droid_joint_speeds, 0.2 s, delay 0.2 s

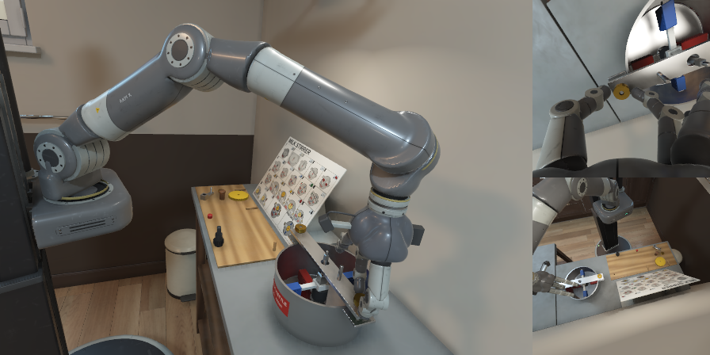R joints 47 49 -19 63 -9 84 -135, 435 -585 158, 0 0 -100, 70 72 0, 35, tips 0 -30 176, 30 124 157, 0 28 178, -30 124 157. Torso joints 778. Camera 24 -788 525, 58 73 -36, 80 -59 9

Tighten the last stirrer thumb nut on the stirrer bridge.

[-0.01, 0.01, 0.00, -0.01, 0.00, 0.00, 0.00, 0.77, 0.000, 0.000, 0.000, 0.000, 0.000, 0.000, 0.000, 0.000, 0.000, 0.000, 0.000, 0.000, 0.000]
